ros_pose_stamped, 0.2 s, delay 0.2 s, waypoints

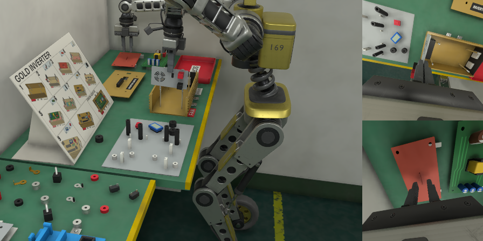R 579 -387 66, 0 1 -100, -100 -5 0, 23. L 295 121 184, 4 0 -100, -5 -100 -1, 1. Base. Camera 104 1457 710, 10 -87 -48, -99 -13 3
right_pose: {position: {x: 0.5793, y: -0.3866, z: 0.0658}, orientation: {x: -0.723, y: 0.690, z: 0.003, w: 0.002}}
right_gripper: {position: 0.0227}
left_pose: {position: {x: 0.2947, y: 0.1207, z: 0.1843}, orientation: {x: -0.999, y: 0.027, z: -0.021, w: 0.002}}
left_gripper: {position: 0.0010}
base: {forward: 0.0000, left: 0.0000, turn_left: 0.000}

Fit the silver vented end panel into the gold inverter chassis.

right_pose: {position: {x: 0.5838, y: -0.3870, z: 0.0526}, orientation: {x: -0.724, y: 0.690, z: 0.000, w: 0.002}}
right_gripper: {position: 0.0237}
left_pose: {position: {x: 0.2954, y: 0.1137, z: 0.1559}, orientation: {x: -0.999, y: 0.025, z: -0.022, w: -0.001}}
left_gripper: {position: 0.0000}
base: {forward: 0.0000, left: -0.0001, turn_left: 0.000}
